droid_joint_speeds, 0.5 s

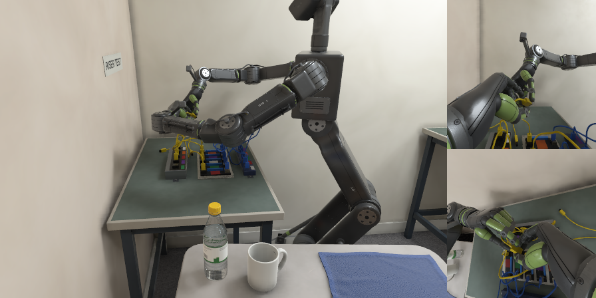R joints 79 17 -77 70 100 -61 62, 532 85 226, -52 66 -54, 81 20 -55, 12, tips 15 33 124, 24 61 125, 6 59 125, -10 42 56, -22 41 51. L joints 54 33 -46 59 141 -75 -48, 536 110 233, -36 -80 -49, -54 60 -59, 15, tips 15 -25 124, 15 -68 126, 7 -43 74, -10 -40 66, -21 -39 60. Torso joints 457. Base. Camera 13 1293 553, 28 -89 -35, -95 -30 -1

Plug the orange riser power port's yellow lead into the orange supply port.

[0.00, 0.00, 0.00, 0.00, 0.00, 0.00, 0.00, 1.00, 0.000, 0.000, 0.000, 0.000, 0.000, 0.000, 0.000, 0.000, 0.000, 0.000, 0.000, 0.000, 0.000, 0.000, 0.000, -0.02, 0.01, 0.01, 0.04, 0.00, 0.03, 0.02, 0.91, 0.000, -0.008, 0.002, 0.000, 0.009, 0.000, 0.000, 0.000, 0.000, 0.000, 0.000, 0.000, 0.000, 0.000, 0.000, 0.000, 0.000, 0.000, 0.000]
